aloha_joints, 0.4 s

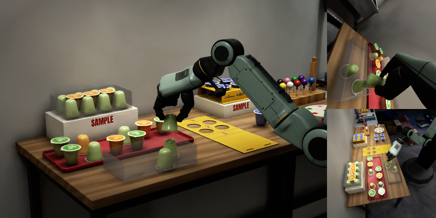R joints 10 16 115 7 -81 -42, 675 -79 132, 29 -34 -89, 89 45 12, 17, tips 19 32 148, 20 81 150, 8 54 76, -14 51 67. Torso joints 624. Camera 9 1258 588, 44 -85 -28, -89 -46 -1
[0.167, 0.274, 2.004, 0.125, -1.408, -0.726, 0.14, 0.019, 0.032, 0.148, 0.020, 0.081, 0.150, 0.008, 0.054, 0.076, -0.014, 0.051, 0.067, 0.624]

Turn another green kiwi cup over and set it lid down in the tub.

[-0.051, 0.232, 1.944, -0.193, -1.185, -0.867, 0.01, 0.020, 0.040, 0.147, 0.021, 0.073, 0.148, 0.008, 0.053, 0.076, -0.014, 0.051, 0.067, 0.625]
